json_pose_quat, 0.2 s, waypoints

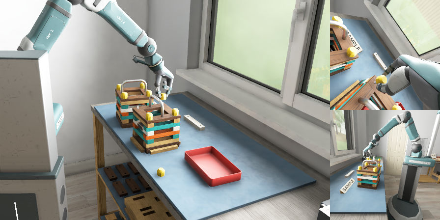R 327 -488 200, -13 5 -99, 57 -82 -12, 12, tips 15 27 124, 16 65 125, 6 44 63. Base. Camera -1079 -396 714, 92 -7 -38, -6 -100 3
{"arm": {"position": [0.327, -0.488, 0.200], "rotation": [0.043, -0.952, -0.300, 0.054], "gripper": 0.012, "thumb": [0.015, 0.027, 0.124], "index": [0.016, 0.065, 0.125], "middle": [0.006, 0.044, 0.063]}, "base": [0.000, 0.000, 0.000]}

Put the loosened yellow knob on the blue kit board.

{"arm": {"position": [0.361, -0.487, 0.213], "rotation": [0.045, -0.943, -0.324, 0.058], "gripper": 0.000, "thumb": [0.016, 0.037, 0.121], "index": [0.017, 0.057, 0.122], "middle": [0.006, 0.044, 0.062]}}
